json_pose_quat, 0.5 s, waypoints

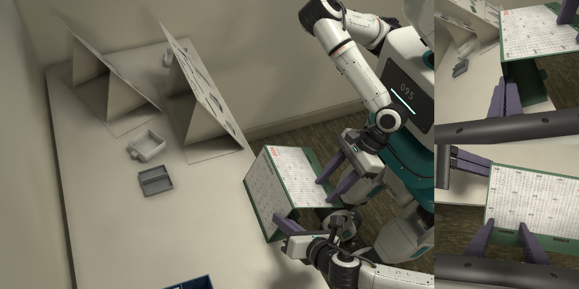R 364 69 122, 46 -1 -89, -5 -100 -1, 52. L 507 89 84, 12 -87 -47, -93 6 -35, 1. Camera 851 598 1033, -22 -63 -74, -94 33 0
{"right": {"position": [0.364, 0.069, 0.122], "rotation": [0.001, 0.971, -0.024, 0.238], "gripper": 0.052}, "left": {"position": [0.507, 0.089, 0.084], "rotation": [0.252, 0.518, -0.683, 0.450], "gripper": 0.001}}

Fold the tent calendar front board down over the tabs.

{"right": {"position": [0.402, 0.067, 0.065], "rotation": [0.009, 0.940, -0.026, 0.340]}, "left": {"position": [0.508, 0.090, 0.082], "rotation": [0.257, 0.525, -0.679, 0.444], "gripper": 0.000}}
